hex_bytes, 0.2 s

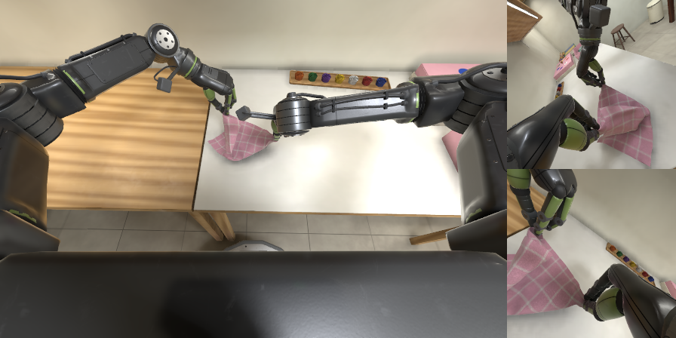R 71 492 382, -2 100 2, 12 -2 99, 0, tips 14 36 125, 20 49 125, 5 51 126, -13 47 122, -28 49 109. L -84 455 442, 10 100 1, -99 10 3, 0, tips 14 -39 124, 22 -51 126, 4 -45 123, -13 -47 122, -28 -49 109. Base. Head 0 62. Camera 568, 0 88 47, 100 0 0

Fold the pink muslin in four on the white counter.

7D08527507D881E7D1FFC8008008008008008008008008008008008008008008007F181C7A681D7D47F4FFF800800800800800800800800800800800800800800800800800800800800
